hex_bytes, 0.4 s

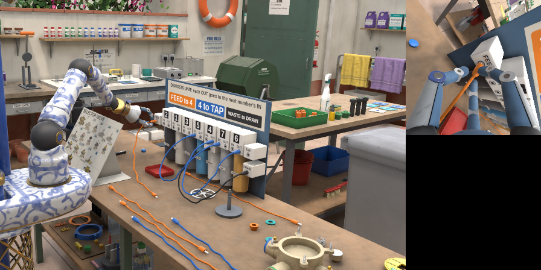R -254 536 2201, 69 48 54, 72 -44 -54, 22, tips 0 -19 146, 16 9 146, -16 10 147. Base. Camera 741, 1 26 97, 100 -4 0

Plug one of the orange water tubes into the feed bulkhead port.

80180680E800800800EAD80083280082680D80382E7E8801800800800
